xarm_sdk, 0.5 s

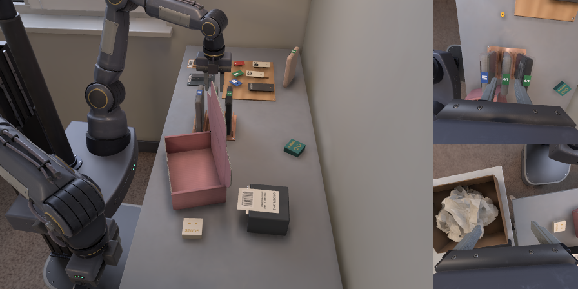R 342 -464 202, 0 0 -100, 0 100 0, 110. L 443 239 183, 0 0 -100, 100 8 0, 38. Base. Camera 612 -760 876, -11 72 -69, 99 16 0
right.set_servo_cartesian([342.2, -464.1, 202.1, 179.9, -0.1, -180.0])
right.set_gripper_position(850)
left.set_servo_cartesian([442.8, 239.2, 183.1, 179.8, -0.1, 94.7])
left.set_gripper_position(293)
base.move(0.0, 0.0, 0.0)

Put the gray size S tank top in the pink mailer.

right.set_servo_cartesian([342.2, -464.1, 202.0, 180.0, -0.1, -180.0])
left.set_servo_cartesian([442.6, 239.3, 166.0, 179.8, -0.1, 94.7])
left.set_gripper_position(262)
base.move(-0.1, 0.1, 0.0)
